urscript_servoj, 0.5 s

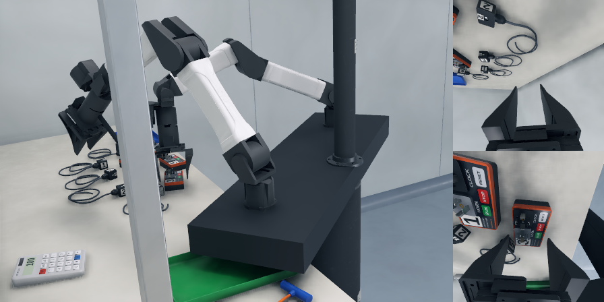R joints 41 65 48 64 71 -80, 438 47 32, -18 28 -94, -85 -52 1, 75. L joints 11 36 84 14 93 4, 614 199 155, 72 -9 -69, 11 99 -1, 45. Camera -363 1256 588, 43 -84 -32, -90 -43 -7
servoj([0.7108, 1.1310, 0.8436, 1.1150, 1.2314, -1.3952]) # right
rq_move(0) # right
servoj([0.1904, 0.6254, 1.4616, 0.2465, 1.6186, 0.0631]) # left
rq_move(102) # left

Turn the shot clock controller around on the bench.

servoj([0.7108, 1.1459, 0.8626, 1.0821, 1.2231, -1.3994]) # right
